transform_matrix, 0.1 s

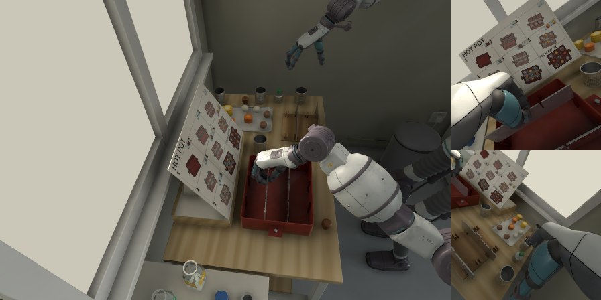R 558 -347 214, 0 0 -100, 96 27 0, 119, tips 21 -14 152, 30 130 154, 6 130 155. L 681 233 123, 8 0 -100, -100 1 -8, 0, tips 22 -49 152, 29 -66 154, 5 -67 153. Base. Camera 654 819 928, 18 -64 -74, -98 -18 -9
right matrix: -0.270 0.963 0.003 0.558 0.963 0.270 0.004 -0.347 0.003 0.004 -1.000 0.214; gripper: 0.119; thumb: 0.021 -0.014 0.152; index: 0.030 0.130 0.154; middle: 0.006 0.130 0.155
left matrix: -0.008 -0.997 0.080 0.681 -1.000 0.008 0.002 0.233 -0.003 -0.080 -0.997 0.123; gripper: 0.000; thumb: 0.022 -0.049 0.152; index: 0.029 -0.066 0.154; middle: 0.005 -0.067 0.153
base: 0.000 0.000 0.000

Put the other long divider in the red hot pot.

right matrix: -0.270 0.963 0.003 0.558 0.963 0.270 0.004 -0.346 0.003 0.004 -1.000 0.214
left matrix: -0.008 -0.997 0.081 0.680 -1.000 0.008 0.002 0.234 -0.003 -0.081 -0.997 0.116; thumb: 0.024 -0.065 0.146; index: 0.029 -0.056 0.150; middle: 0.006 -0.061 0.150
